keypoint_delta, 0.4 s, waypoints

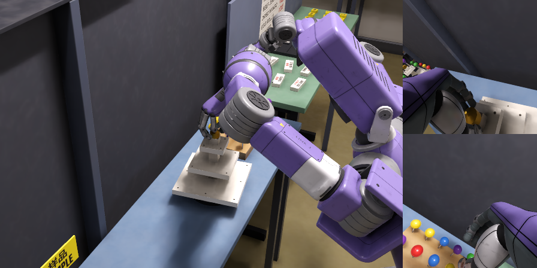R 158 763 1474, 0 100 0, -90 0 44, 28, tips 15 25 124, 24 68 125, 6 68 125, -10 40 66. L 49 766 1166, 0 100 0, 86 0 51, 29, tips 15 -25 124, 23 -69 125, 6 -69 126, -10 -41 66. Camera 980, 1 55 83, 100 -2 0

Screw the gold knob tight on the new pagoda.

R500500500503500497495500501t500500500i500500500m500500500r500500500 L502500500493501500503500499t500497500i500501501m500503500r500500500
